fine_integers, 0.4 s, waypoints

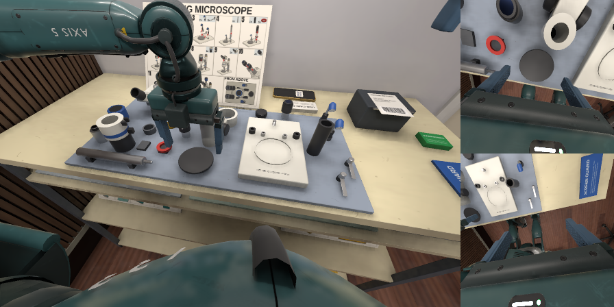R 354 -219 1155, 0 0 -100, 0 -100 0, 110. L 372 142 923, 0 0 -100, -1 -100 0, 104. Base. Head 10 46. Camera 109 14 1184, 68 12 -72, 17 -99 0
35446,-21888,115495,-31411,1,-4,11000,37170,14157,92282,-31412,119,-32,10400,0,0,0,1729,8019

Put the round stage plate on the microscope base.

35448,-21884,115495,-31413,0,-5,11000,37407,14445,87978,-31409,120,-20,9600,-6,0,0,1706,8012
